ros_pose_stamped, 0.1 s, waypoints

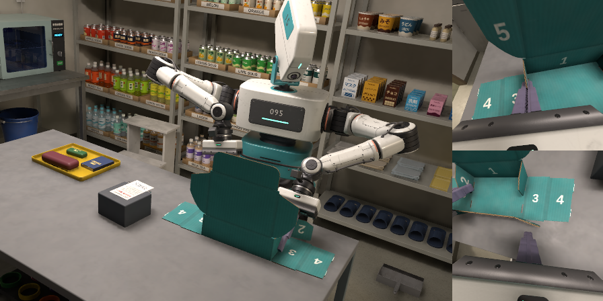R 434 -85 56, 28 20 -94, -14 -96 -24, 0. L 611 154 20, 73 -13 -68, -18 -98 0, 3. Base. Camera 1672 304 718, -89 -28 -37, -34 94 9
right_pose: {position: {x: 0.4344, y: -0.0851, z: 0.0560}, orientation: {x: -0.981, y: 0.085, z: -0.131, w: 0.113}}
right_gripper: {position: 0.0000}
left_pose: {position: {x: 0.6110, y: 0.1538, z: 0.0198}, orientation: {x: 0.912, y: -0.083, z: 0.401, w: 0.034}}
left_gripper: {position: 0.0026}
base: {forward: 0.0000, left: 0.0000, turn_left: 0.000}

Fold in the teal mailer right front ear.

right_pose: {position: {x: 0.4583, y: -0.0965, z: 0.0363}, orientation: {x: -0.982, y: 0.085, z: -0.130, w: 0.112}}
right_gripper: {position: 0.0003}
left_pose: {position: {x: 0.6103, y: 0.1533, z: 0.0064}, orientation: {x: 0.917, y: -0.085, z: 0.388, w: 0.035}}
left_gripper: {position: 0.0035}
base: {forward: -0.0001, left: 0.0000, turn_left: 0.000}
